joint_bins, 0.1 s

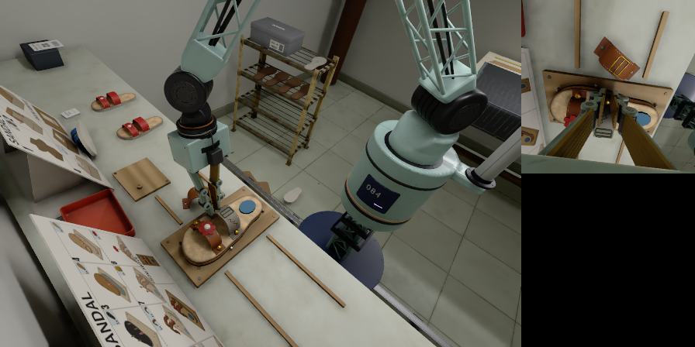R joints 31 43 111 20 36 40, 648 -300 62, 0 23 -97, -100 -2 0, 12. Torso joints 155. Camera 944 53 693, -56 -40 -72, -69 71 15

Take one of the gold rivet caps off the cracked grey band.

128 128 128 128 128 128 0 128
